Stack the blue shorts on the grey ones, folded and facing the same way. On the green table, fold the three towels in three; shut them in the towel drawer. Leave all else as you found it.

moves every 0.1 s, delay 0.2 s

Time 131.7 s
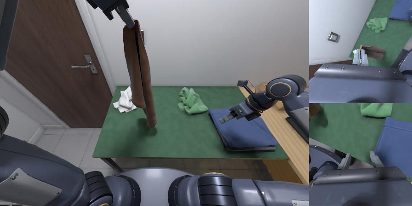C549 R581612322475596515588516546060e627582247 L482523341527577558540546421003e432533264 E500549

R489495499507494506500 L496499496494486490500
R489495499507494505500 L496499497494486490500
R489495499507494505500 L496499496494485490500
R489495498507494506500 L496500496494485490500
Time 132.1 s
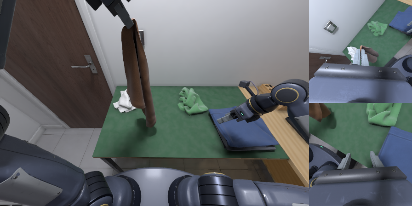C549 R577610322466591522582518555060e629588246 L481523340526578557562532428003e432533265 E500549

R489495498507494506500 L496499496494485490500
R489495498507494506500 L496499496494485490500
R490495499507494505500 L497499497495486491500
R489495499507494505500 L496500497494486490500
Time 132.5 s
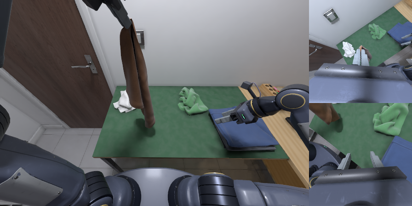C549 R572608322456585528575518564060e631595246 L480523339525580555580515442003e433533265 E500549

R489494498507494506500 L496500496494486490500
R489494498507494506500 L496499496494485490500
R488495498506496505500 L497499497495485490500
R487496498506497504500 L497499499495485490500
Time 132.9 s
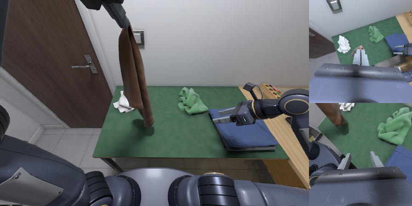C549 R568606321446578532567517572060e633602246 L479523338525581553591499460003e433533264 E500549

R486495498507497504500 L497499499496485490500
R487495498507496504500 L497500499496485490500
R487496498507496503500 L497500498496486490500
R487496498507497503500 L497499499495486490500
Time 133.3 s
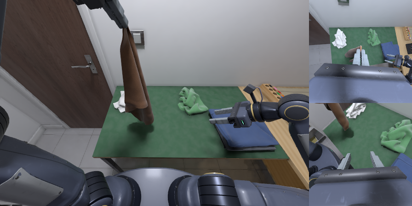C549 R563605321440571536562514577060e633608247 L479523338525581553597483482003e433533264 E500549

R486496498507497504500 L497499499495485490500
R487495498506497504500 L497500499495485490500
R487495498506497504500 L497499499496485491500
R486495498507497504500e500515507 L497499499496485490500
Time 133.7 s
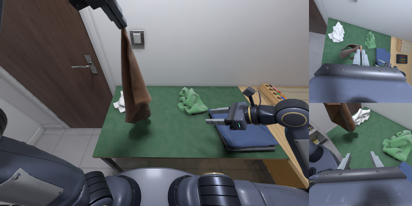C549 R558603320434564540558509581060e634612248 L478523338525581553595468505003e433533264 E500549

R486496498507496504500 L498499499496485490500
R487496498507496504500 L497499499495486490500
R487495498507497504500 L497499499495485490500
R487495498506498504500 L497500499496485490500
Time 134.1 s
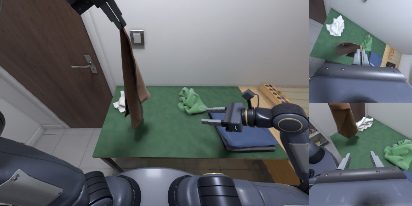C549 R552602320429556542553504585060e634618250 L477523338525581553585456527003e432533263 E500549

R487496498505498504500 L498500498496486490500
R488496498504499504500 L498499498496488490500
R489497498503500505500 L498499499496488489500
R489496498503500505500 L498499500497487489500
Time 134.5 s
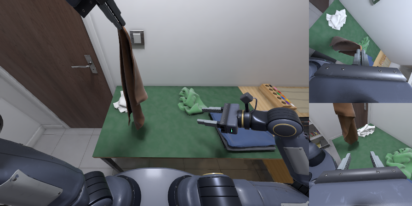C549 R547600320424548544550500587060e634622252 L477523338526581553570447547003e432533263 E500549

R488496498503500505500 L498499500497488489500
R488496498503500505500 L498499499496488489500
R488497498503500505500 L498500499496488489500
R489497498503500505500 L499500500496488490500
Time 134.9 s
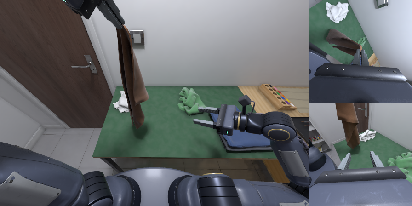C549 R542599319421540546550500586060e633625253 L476523338529579554552440561003e431533262 E500549

R489497498503500505500 L498499500497487490500
R489497498503500505500 L498499500497487489500
R488497498503500505500 L498499499496488489500
R488496498503500505500 L498499499496488489500
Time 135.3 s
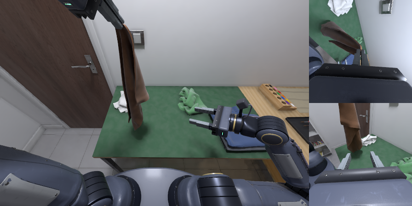C549 R538598319419533547550500586060e633628253 L476523339530578555533438571003e429533260 E500549

R489496498503500505500 L498499500496487489500
R489496498504500505500 L498499499497487489500
R489497498504500505500 L498499499497488490500
R490497497503500505500 L498499500497489490500
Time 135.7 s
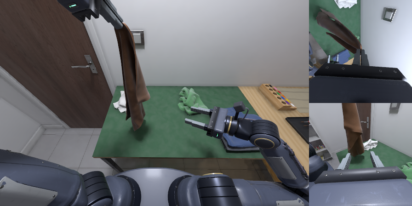C549 R533596318416524549550500586060e633630254 L476523339533576556506439579003e428533259 E500549

R494498498 L499500500498493494500
hold
R499499499
hold
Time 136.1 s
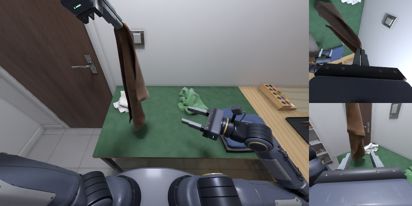C549 R530595318415518550550500586060e632632255 L475523339533574558489442581003e426534258 E500549

hold
hold
hold
hold
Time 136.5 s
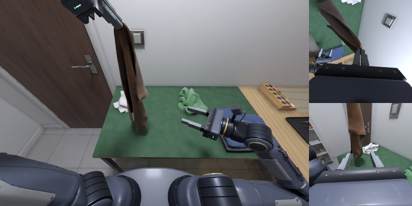C549 R530595318415518550550500586060e632632255 L475523339533574558489442581003e426534257 E500549

hold
hold
hold
hold
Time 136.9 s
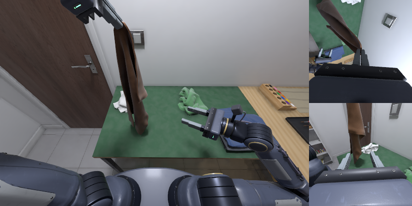C549 R530595318415518550550500586060e632632255 L475523339533574558489442581003e426534257 E500549

hold
hold
hold
hold
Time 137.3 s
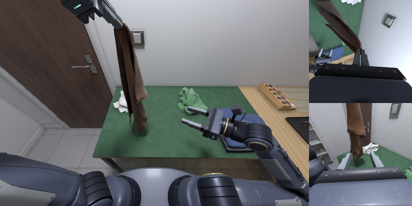C549 R530595318415518550550500586060e632632255 L475523339533574558489442581003e426534257 E500549

hold
hold
hold
hold
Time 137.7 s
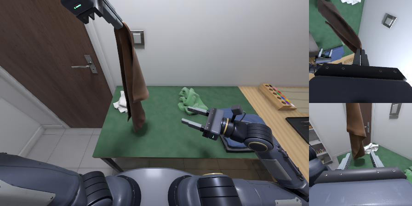C549 R530595318415518550550500586060e632632255 L475523339533574558489442581003e426534257 E500549

hold
hold
hold
hold
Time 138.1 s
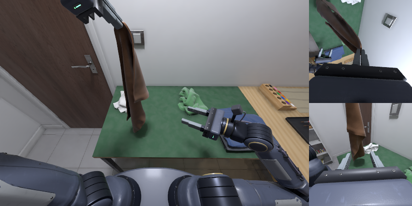C549 R530595318415518550550500586060e632632255 L475523339533574558489442581003e426534257 E500549

hold
hold
hold
hold
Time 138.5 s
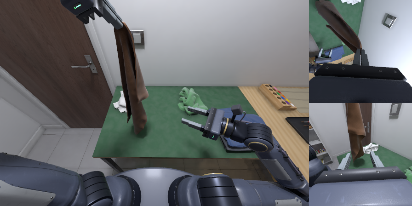C549 R530595318415518550550500586060e632632255 L475523339533574558489442581003e426534257 E500549

hold
hold
hold
hold
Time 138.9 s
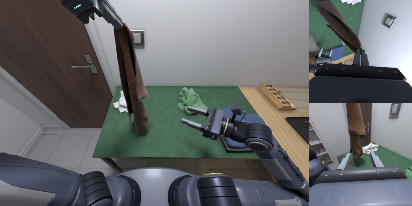C549 R530595318415518550550500586060e632632255 L475523339533574558489442581003e426534257 E500549

hold
hold
hold
hold
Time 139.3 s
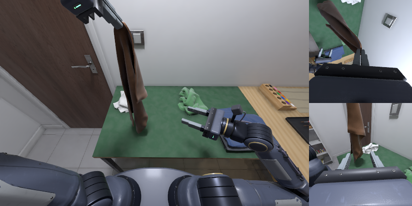C549 R530595318415518550550500586060e632632255 L475523339533574558489442581003e426534257 E500549

hold
hold
hold
hold
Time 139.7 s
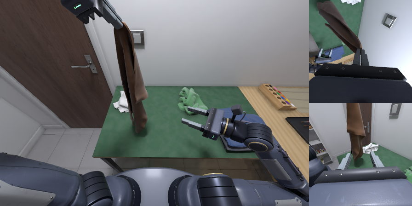C549 R530595318415518550550500586060e632632255 L475523339533574558489442581003e426534257 E500549

hold
hold
hold
hold
